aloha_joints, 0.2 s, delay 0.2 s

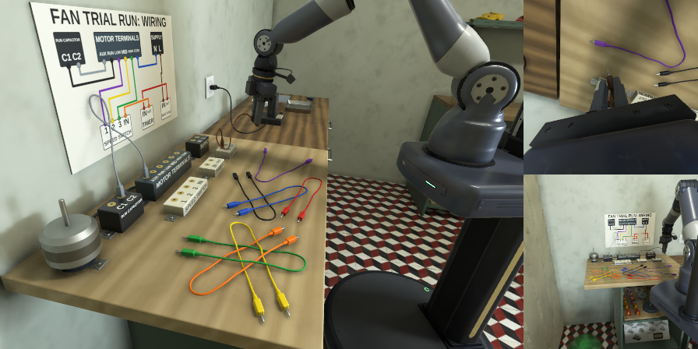R joints 28 51 71 0 52 -47, 555 -265 127, 10 -6 -99, -33 94 -9, 13. Torso joints 542. Base. Camera 649 649 388, -12 -89 -44, -99 10 6
[0.490, 0.888, 1.232, -0.004, 0.903, -0.827, 0.12, 0.542, 0.000, 0.000, 0.000]

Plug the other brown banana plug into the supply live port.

[0.520, 0.940, 1.174, 0.481, 0.591, -0.953, 0.00, 0.542, 0.000, 0.000, 0.000]
